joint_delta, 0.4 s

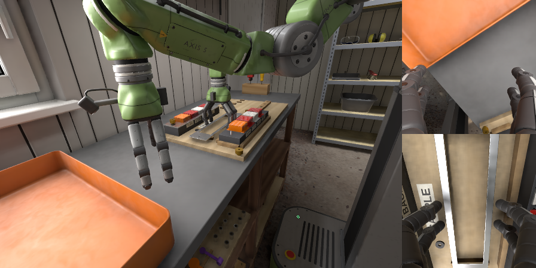R joints -42 33 15 40 146 107 8, 488 170 886, 0 0 -100, -100 1 0, 82, tips 19 -49 146, 18 49 146, -18 49 147, -18 -49 147. L joints 50 36 -4 78 124 143 -140, 413 597 967, 0 0 -100, 83 -56 0, 126, tips 18 74 147, 18 -74 147, -18 -74 147, -18 74 147. Torso joints 822. Base. Camera 144 801 1152, 52 -75 -40, -83 -55 -6

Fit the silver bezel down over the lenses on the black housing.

R500498502502499501499488t500504501i500493500m500493500r500508500 B500500500
